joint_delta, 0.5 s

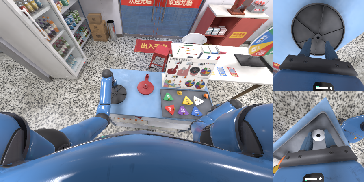R joints 64 22 74 0 -96 -120, 299 -655 17, 0 0 -100, -84 55 0, 40. L joints -3 18 92 0 -110 25, 536 194 77, 0 0 -100, -39 92 0, 46. Torso joints 750. Base. Camera 97 -2 809, 50 -2 -87, -3 -100 0

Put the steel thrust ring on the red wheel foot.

R499501545500455501461 B500500500
